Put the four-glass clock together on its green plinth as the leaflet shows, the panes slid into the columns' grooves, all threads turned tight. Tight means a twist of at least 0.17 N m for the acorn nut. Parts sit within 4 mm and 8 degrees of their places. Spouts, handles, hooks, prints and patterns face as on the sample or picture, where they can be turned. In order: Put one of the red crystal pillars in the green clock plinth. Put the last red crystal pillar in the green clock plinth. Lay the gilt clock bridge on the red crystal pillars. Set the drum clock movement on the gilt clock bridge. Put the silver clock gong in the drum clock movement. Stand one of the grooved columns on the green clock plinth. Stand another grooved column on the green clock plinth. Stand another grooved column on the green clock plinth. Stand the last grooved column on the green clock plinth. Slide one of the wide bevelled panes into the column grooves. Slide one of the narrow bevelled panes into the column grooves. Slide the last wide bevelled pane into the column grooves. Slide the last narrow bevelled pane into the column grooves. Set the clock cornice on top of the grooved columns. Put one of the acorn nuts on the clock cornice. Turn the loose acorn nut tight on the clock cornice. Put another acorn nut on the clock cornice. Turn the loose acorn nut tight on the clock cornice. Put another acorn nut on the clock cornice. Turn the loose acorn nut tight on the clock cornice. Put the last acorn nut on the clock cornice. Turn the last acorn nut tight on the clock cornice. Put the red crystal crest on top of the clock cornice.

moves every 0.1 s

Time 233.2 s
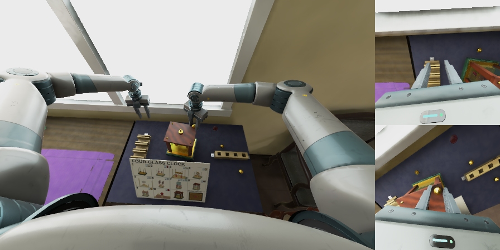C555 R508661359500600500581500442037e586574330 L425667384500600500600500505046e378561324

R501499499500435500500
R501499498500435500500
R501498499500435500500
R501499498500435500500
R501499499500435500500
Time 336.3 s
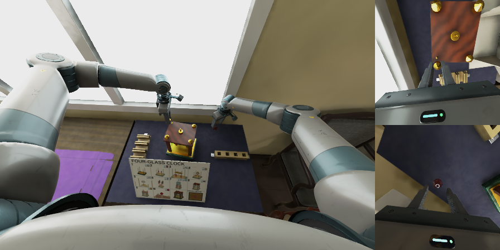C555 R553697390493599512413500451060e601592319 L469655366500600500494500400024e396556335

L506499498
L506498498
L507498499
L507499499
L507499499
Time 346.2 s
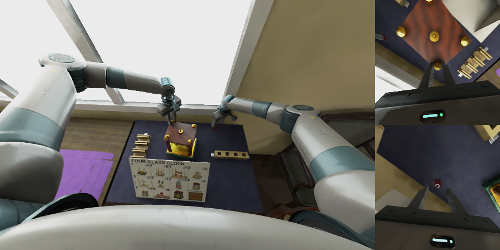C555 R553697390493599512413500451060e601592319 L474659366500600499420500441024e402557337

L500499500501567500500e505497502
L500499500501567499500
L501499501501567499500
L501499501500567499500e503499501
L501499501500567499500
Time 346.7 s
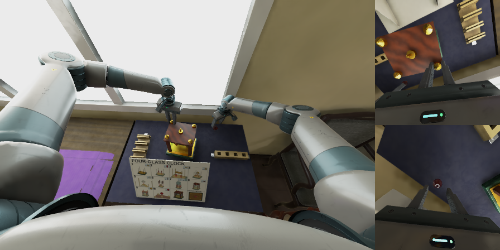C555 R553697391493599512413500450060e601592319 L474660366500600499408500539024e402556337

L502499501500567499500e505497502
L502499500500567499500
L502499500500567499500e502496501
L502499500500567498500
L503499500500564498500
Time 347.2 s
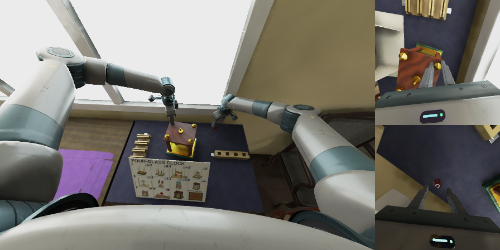C555 R553696391493599512413500451060e601592319 L473658366499600500486500599024e403553338

L503499499500551499500e503499501
L503499499500537499500
L503499499500527499500
L503499499499523499500
L503499499499522499500
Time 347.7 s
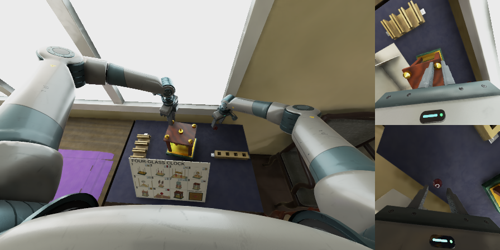C555 R553697390493599512413500451060e601592319 L474659366499600500539500592024e404553338

L503499498499525499500
L503499498499538499500e503500501
L502499498499552499500
L502499498499562499500
L502499498500565499500e503501501
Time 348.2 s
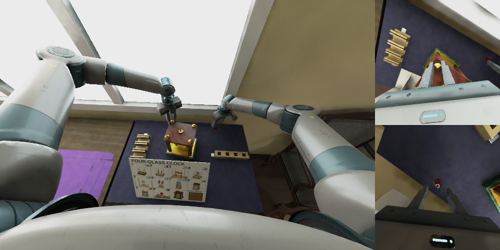C555 R553697390493599512413500451060e601592319 L474659366500600500589500545024e403553337

L502499498500566499500
L502499498500567500500
L502499498500567500500e503501501
L501499498500567500500e503500501
L501499498500567500500
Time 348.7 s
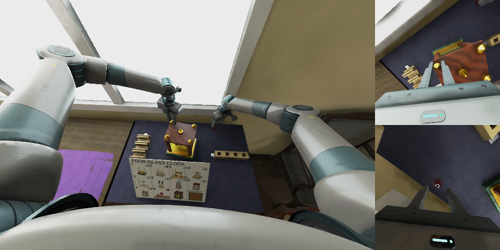C555 R553697390493599512413500451060e601592319 L474659366500600500584500446024e404552338

L501499498500563500500e503500501
L500499498500544500500
L500499498
L500499498500507500500
hold
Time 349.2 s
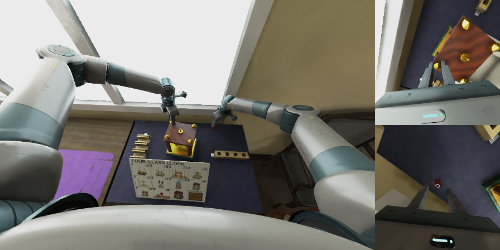C555 R553697390493599512413500451060e601592319 L474659366500600500549500413024e404552338

hold
L500499498499477500513e503502501
L500499498499454500500
L500499499500438500500e503503501
L499499499500434500500
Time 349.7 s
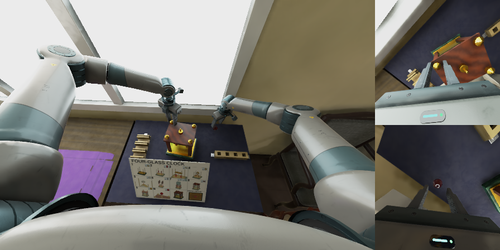C555 R553697390493599512413500451060e601592319 L474660366500600500587500450037e404552338

L500499499500434500500e500502500
L500499499500433500500
L500499499500433501500
L500499499500433501500e503503501
L500499499500434500500
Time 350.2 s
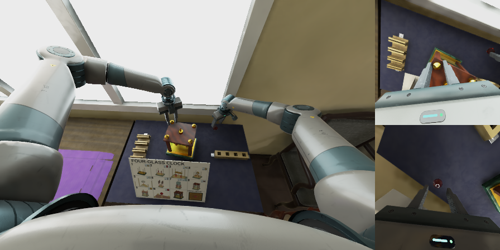C555 R553697390493599512413500451060e601592319 L474659366500600499587500549037e403553337

L500499499500434500500
L499499498500434500500e500503500
L499500498500433500500
L500499499500433501500
L500499499500433501500e503504501
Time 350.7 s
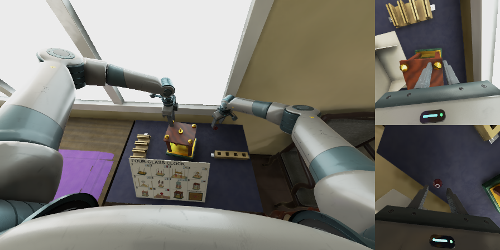C555 R553697390493599512413500451060e601592319 L474659366500600500503500600037e403554337

L500499499500434500500
L500499499500434500500
L500499499500433500500e501505500
L500499499500433500500
L500499499500433500500e503503501
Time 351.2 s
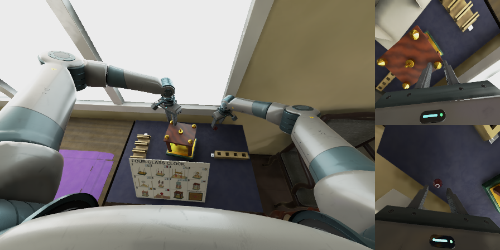C555 R553697390493599512413500450060e601592319 L474660366500600500416500554037e402556337

L500500498500434500500
L500499498500434500500
L500499498500433500500e501506500
L499499499499433500500
L499499499500433500500e501504500
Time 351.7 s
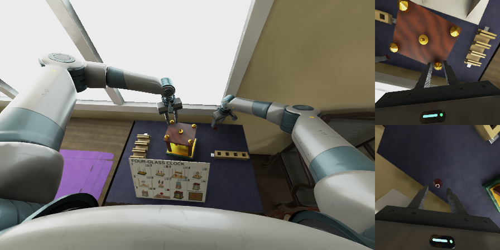C555 R553697390493599512413500451060e601592319 L474659366500600500411500455037e402557337

L500499499500433500500
L500499499500434500500e501505500
L500499499500434500500
L500499499500437500500e501505500
L500499498500456500500
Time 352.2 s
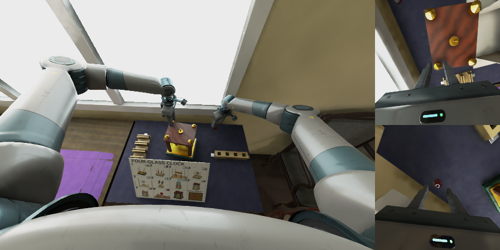C555 R553697390493599512413500451060e601592319 L474659366500600500490500401037e401559336

L500499499500478500500
hold
L500499499
hold
L500499498500504500463
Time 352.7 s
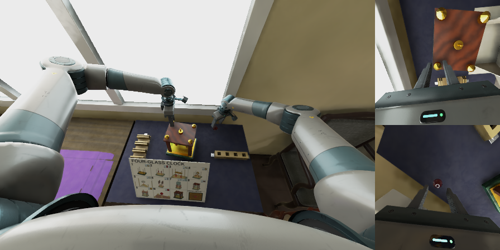C555 R553697390493599512413500451060e601592319 L474659366500600499501499400034e401559336

L500499499500523500500
L500499499501545500500e502497501
L500499499501560500500
L500499499501565500500e504494502
L500499500500566500500
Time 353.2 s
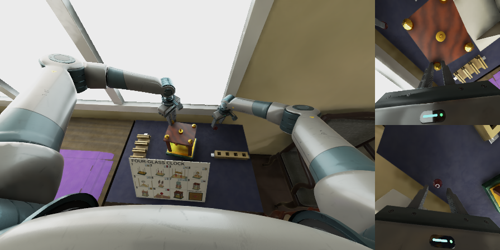C555 R553697390493599512413500451060e601592319 L474659366500600499433500426024e402557337

L500499500500566499500
L500499500500567499500e503499501
L500499500500567499500
L501499501501567499500e505497502
L501499501501566499500
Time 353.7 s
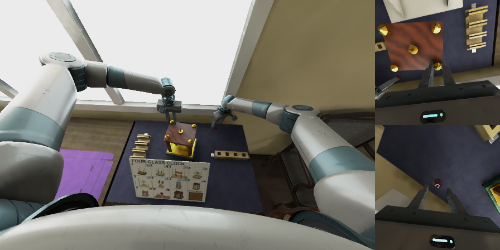C555 R553697391493599512413500450060e601592319 L474660366500600499402500520024e402556337

L501499501501566499500
L502499501501564499500e503498501
L502499500500552499500
L502499500500537498500
L502499500500527498500
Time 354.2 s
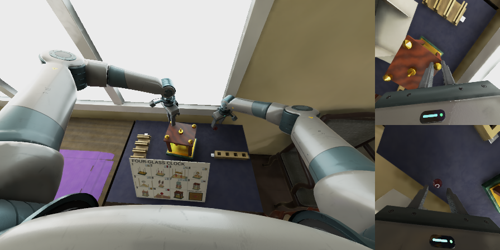C555 R553698391493599512413500451060e601592319 L474660366499600500446500584024e403555337

L502499500500523498500
L503499500500522499500
L503499500500525499500e503500501
L503499500500537499500
L503499500500552499500e502497501
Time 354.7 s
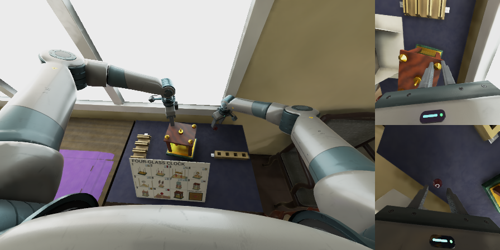C555 R553698391493599512413500451060e601592319 L474660366499600500489500599024e403555338

L503499499500562499500
L503499499499566499500
L503499499499566499500e503498501
L503499498499566499500
L502499498499567499500
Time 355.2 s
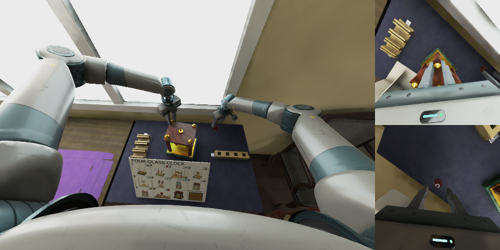C555 R553696390493599512413500451060e601592319 L474659366500600500578500563024e404552337

L502499498499567499500e503500501
L502499498499567499500
L502499498500566500500
L502499497500566500500e503500501
L501499497500567499500
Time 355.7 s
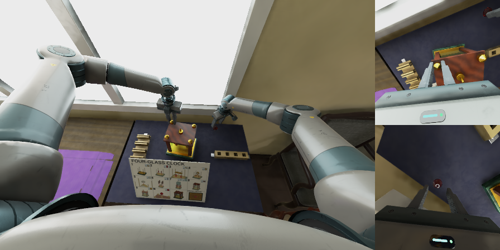C555 R553697390493599512413500451060e601592319 L474659366500600500594500465024e404552337

L501499498500567499500e503499501
L501499498500563499500
L500499498500544499500
L500499498
hold
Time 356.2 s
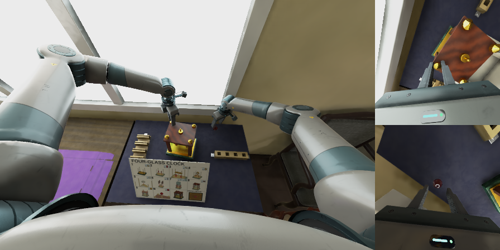C555 R553697390493599512413500451060e601592319 L474660366500600500550500413024e404552338

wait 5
L499499497
hold
hold
L500499498500500500500
hold
hold
hold
L500499499
hold
hold
hold
L500499498500496500513
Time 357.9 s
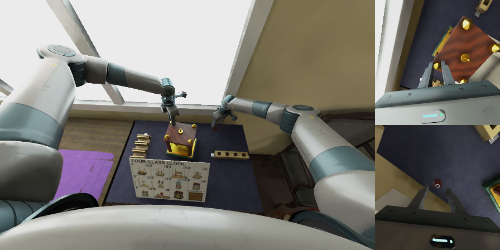C555 R553697390493599512413500451060e601592319 L474660366500600500550500413024e404552338

L499499498499478500500
L499499497499457500500
L499499498500443500500e500504500
L499499498500437500500
L500499499500436500500e503503501
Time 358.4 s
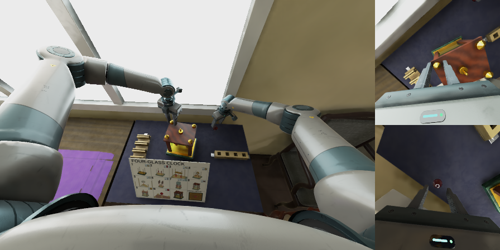C555 R553697390493599512413500451060e601592319 L474659366500600500591500458037e403553337

L500499499500435500500
L500499499500436501500
L500500498500436501500e503504501
L500499499500436500500
L500499499500435500500e500501500
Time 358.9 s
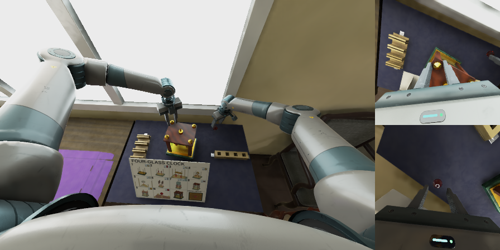C555 R553697390493599512413500451060e601592319 L474660366500600500584500553037e403554337

L500499499500435500500
L500499499500435501500
L500499499500436501500
L500499499500436500500e501505500
L499499499500436500500
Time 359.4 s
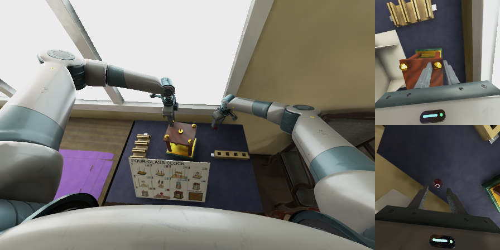C555 R553697390493599512413500451060e601592319 L474659366500600500500500600037e402555337

L500499499500435500500e501504500
L500500498500435500500
L500499498500439500500e501505500
L500499498500458500500
L499499499500479500500
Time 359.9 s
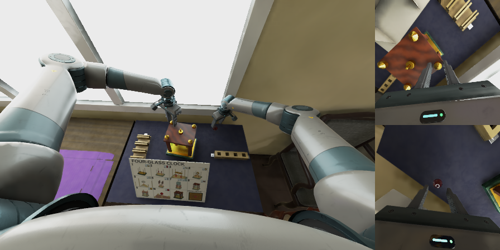C555 R553698390493599512413500450060e601592319 L474660366500600500421500561037e402557337

hold
hold
hold
L500499499500522500463
L500499499500545500500e505498502
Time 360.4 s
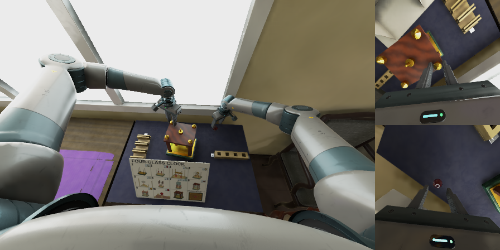C555 R553698390493599512413500451060e601592319 L474660366500600500421500561024e401557337

L501499498500560500500
L501499498500564500500
L501499498500565500500e505497502
L501499498500565500500
L501499498500565500500
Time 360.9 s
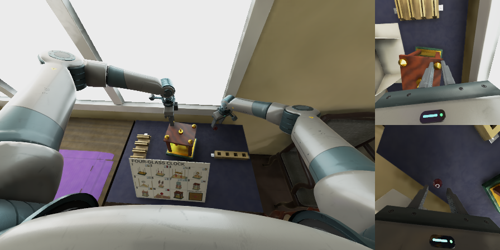C555 R553697390493599512413500451060e601592319 L474660366500600500506500600024e403555337

L501499498500565499500e503499501
L501499498500565499500
L501499498500565499500
L501499498500565499500e503500501
L501499498500565499500
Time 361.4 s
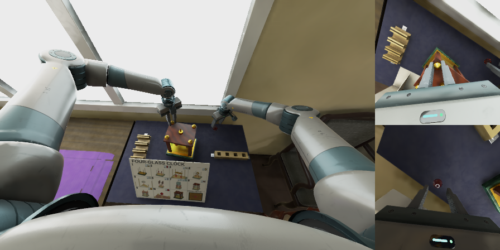C555 R553698390493599512413500451060e601593318 L474661366500600500587500549024e403555337

L501499498500564499500e502497501
L500499498500562499500
Re495501501 L500499499500483500500
hold
L500499499
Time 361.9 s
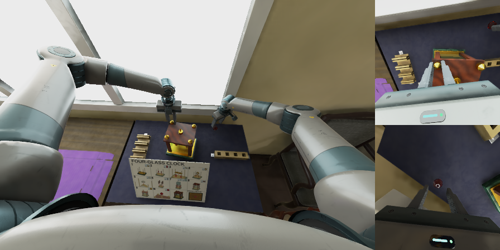C555 R553698390493599512413500450060e601592318 L474661366500600499600500507024e404553337

hold
hold
L500499499500504500500
L500499499500511500500
L500499499500517500500
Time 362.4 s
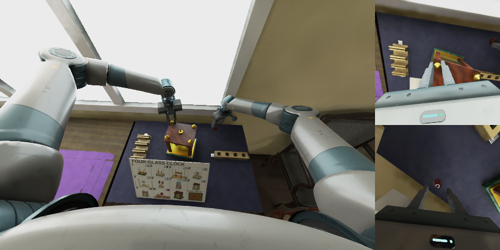C555 R553698390493599512413500451060e600593319 L474661366500600499598500522024e404554338

L500499499500518500500
L500499499500513500500
hold
hold
hold
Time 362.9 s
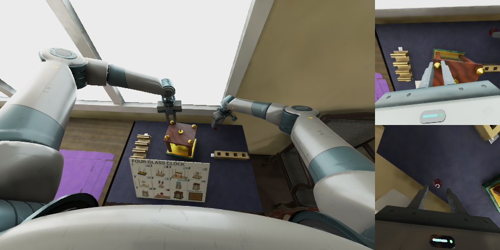C555 R553698390493599512413500451060e600593319 L474661366500600499600500507024e404554338

hold
hold
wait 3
L501499499501502500522
hold
L500499499
